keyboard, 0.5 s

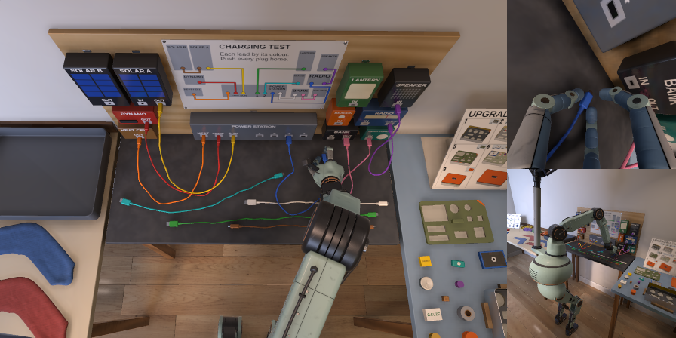R 249 1096 456, 7 59 81, 89 -40 22, 28, tips 0 -22 147, 19 11 146, -19 11 147. Base. Camera 1877, 1 94 35, 100 -1 0

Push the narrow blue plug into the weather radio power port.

> d1 f5 x21 thumb 0 9 -1 index -7 -4 -1 middle 8 -5 -2
